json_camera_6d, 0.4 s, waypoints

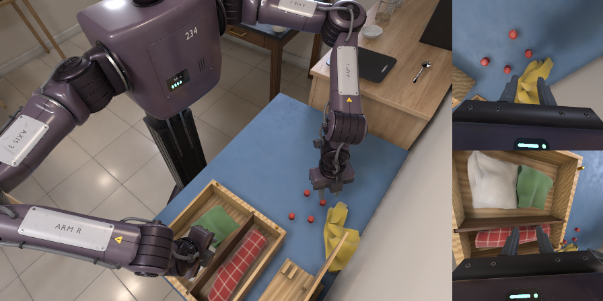R -46 260 737, 31 22 93, 41 -91 8, 31. L 313 133 837, 20 65 73, 97 -22 -7, 35. Base. Camera 901, -10 -59 -80
{"right": {"position": [-0.046, 0.260, 0.737], "rotation": [-0.858, -0.356, 0.370, 0.412, -0.907, 0.082], "gripper": 0.031}, "left": {"position": [0.313, 0.133, 0.837], "rotation": [-0.112, -0.725, 0.679, 0.973, -0.220, -0.074], "gripper": 0.035}, "base": [0.000, 0.000, 0.000]}

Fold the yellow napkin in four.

{"right": {"position": [-0.046, 0.260, 0.737], "rotation": [-0.858, -0.356, 0.370, 0.412, -0.907, 0.082], "gripper": 0.031}, "left": {"position": [0.377, 0.199, 0.819], "rotation": [-0.536, -0.499, 0.682, 0.804, -0.547, 0.232], "gripper": 0.035}, "base": [0.000, 0.000, 0.000]}
